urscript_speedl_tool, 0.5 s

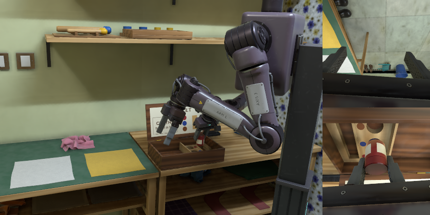R 210 539 1416, -20 90 39, -89 0 -46, 37. L 23 409 1074, -37 92 -8, 22 0 -97, 110. Base. Camera 662, 1 27 96, 100 -4 0

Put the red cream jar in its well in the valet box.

speedl(in_tool([-0.002, -0.002, 0.002, 0.00, 0.00, 0.00]), a=5) # right
rq_move(179) # right
speedl(in_tool([0.001, -0.002, -0.001, 0.00, 0.00, 0.00]), a=5) # left
rq_move(0) # left
set_base([0.001, -0.004, -0.003])
